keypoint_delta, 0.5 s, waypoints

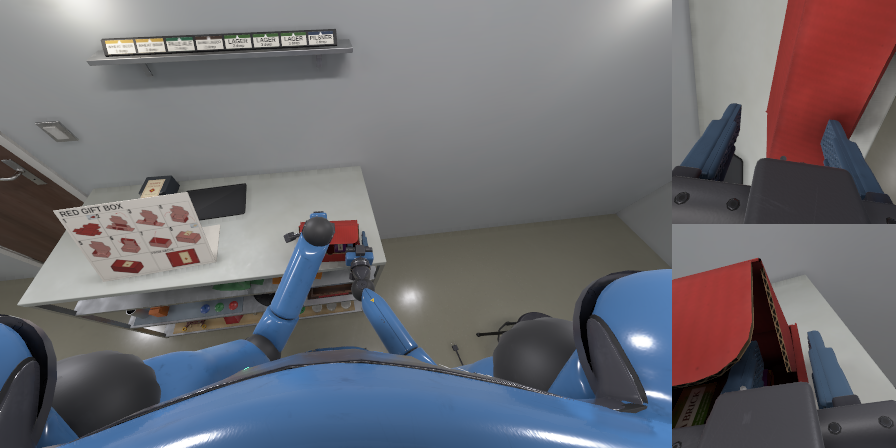R 79 743 452, -4 13 99, 100 4 3, 43. L -54 643 424, -5 81 59, 7 59 -80, 76. Base. Head -4 56. Camera 851, 0 83 56, 100 0 0

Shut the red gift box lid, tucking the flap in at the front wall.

R501496480494502500507502500 L500500500500504497500498504 B500500500
